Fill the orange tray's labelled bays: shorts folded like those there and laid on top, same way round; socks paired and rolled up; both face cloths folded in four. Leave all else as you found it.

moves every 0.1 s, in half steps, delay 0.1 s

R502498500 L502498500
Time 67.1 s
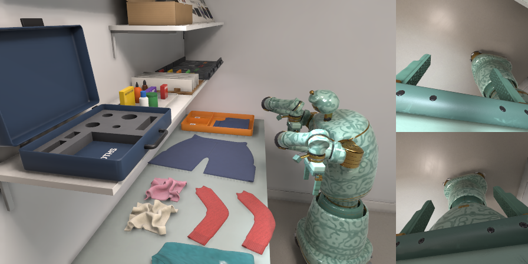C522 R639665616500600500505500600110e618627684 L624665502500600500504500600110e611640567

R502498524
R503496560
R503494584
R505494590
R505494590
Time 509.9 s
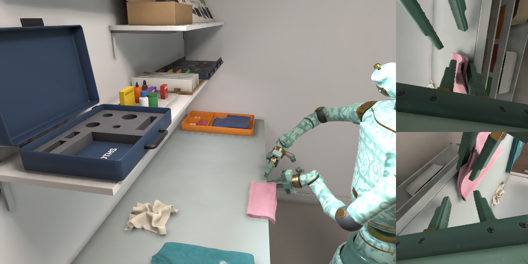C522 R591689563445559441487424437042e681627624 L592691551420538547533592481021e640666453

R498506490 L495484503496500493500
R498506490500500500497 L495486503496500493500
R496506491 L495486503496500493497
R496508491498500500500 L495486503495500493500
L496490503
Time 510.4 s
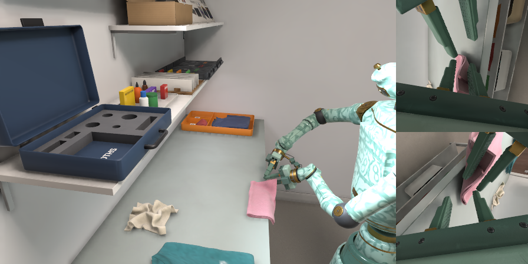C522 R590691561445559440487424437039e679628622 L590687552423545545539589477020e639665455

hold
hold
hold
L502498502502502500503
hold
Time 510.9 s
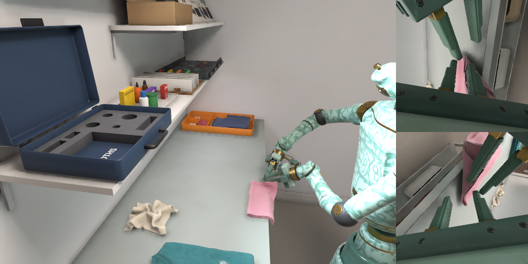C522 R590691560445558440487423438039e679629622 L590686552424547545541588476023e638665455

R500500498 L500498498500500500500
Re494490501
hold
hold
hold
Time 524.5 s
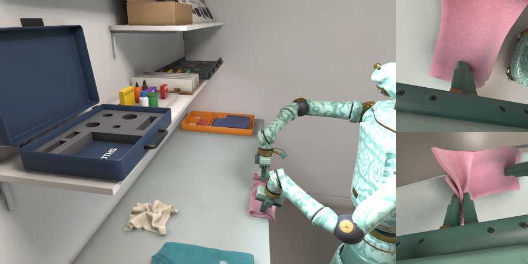C522 R580677533499600490478490403007e633602585 L573696501483593532595524479000e624655425

L502498500
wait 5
L500500498
L499500494
L498500490
L498500490
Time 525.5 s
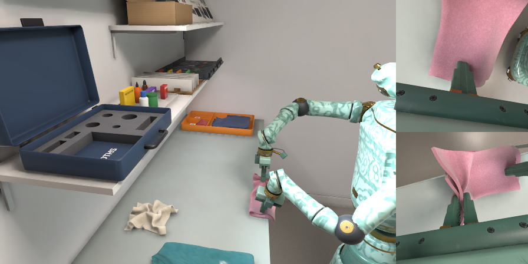C522 R580677533499600490478490403007e633602585 L573696501483593532595524479000e624655425

L496500491
L496500491
L498500490
L498500492
L498500492
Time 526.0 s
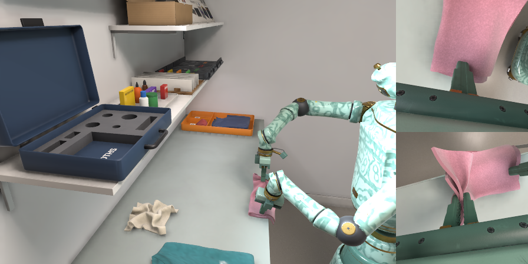C522 R580677533499600490478490403007e633602585 L572696498483593532595524479000e624655423

L498500492
L499500494
L500500498
hold
hold
L505476497498500502500
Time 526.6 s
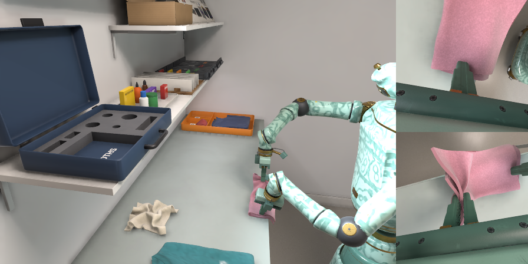C522 R580677533499600490478490403007e633602585 L571696497483593532595524479000e624655422

L513456491
L528454486
L541464482
L549470478
L551470478
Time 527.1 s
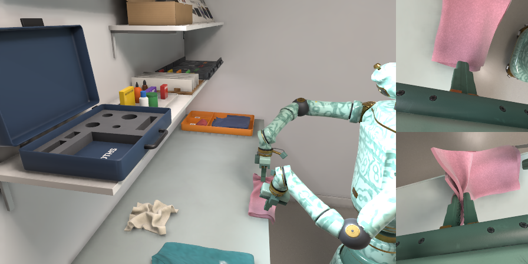C522 R580677533499599490478490403007e633602585 L578687494482593532595525479000e624653414

L551470480
L551470478
L551470478
L551470478e509492472
L549472478
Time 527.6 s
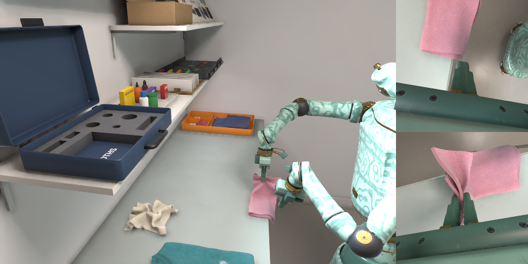C522 R580677533499599490478490403007e633602585 L591679488482593532595525480000e626650405

L545474481
L530482488
hold
hold
hold
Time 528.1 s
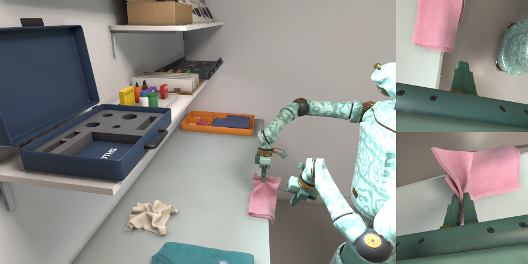C522 R580677533499600490478490403007e633602585 L598674484482593532595525480000e627648401

hold
B500501500
B500508500
B500520500
B500532500
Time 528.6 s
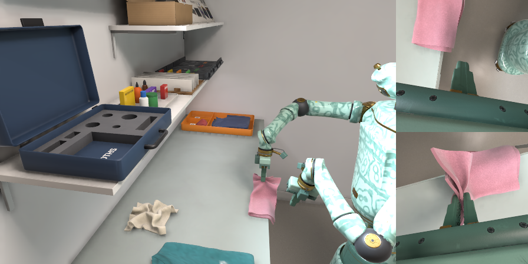C522 R579677532498599490478490403007e632602581 L598674483482593531595525479000e626648397

L501500494 B500541500
B500545500
B500543500
B500535500
B500522500
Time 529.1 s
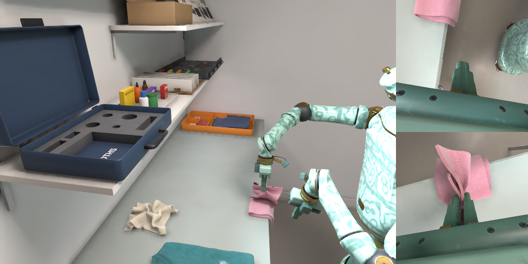C522 R575677509499600490478490403007e627602560 L593675460483593532595525479000e622648376

hold
hold
hold
hold
hold
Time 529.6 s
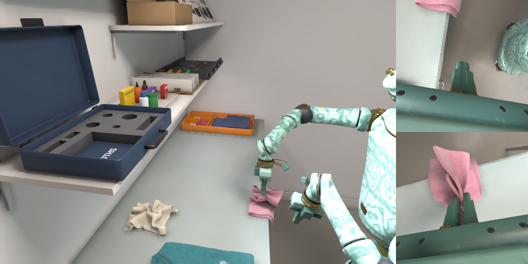C522 R574677507498599490478490403007e627602558 L593674458483593532595525479000e621648374

hold
hold
hold
hold
R498506492510500498500
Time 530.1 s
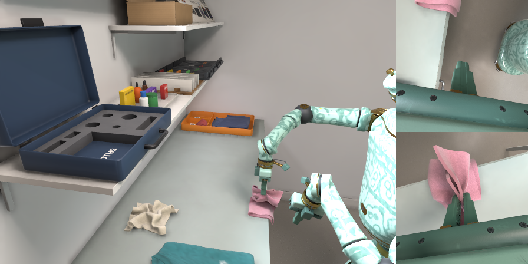C522 R574677506499600490478490403007e627602558 L593674457483593532595525479000e621648374

R497514486518500496500
R498518482522500498500
R498518482522500498500
R497518484522498496500
R497520484522498496500
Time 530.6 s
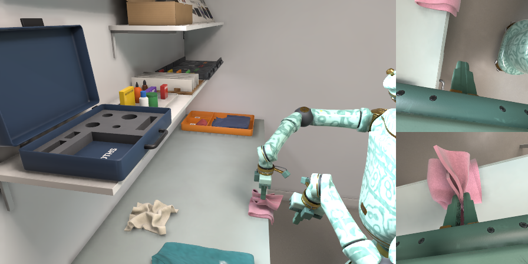C522 R573681503501600504478505403007e623603547 L593674457483593532595525479000e621648374

R499522486520500498500
R500522488520500498500
R498524490520500496500
R498522490518500496500
R501514494
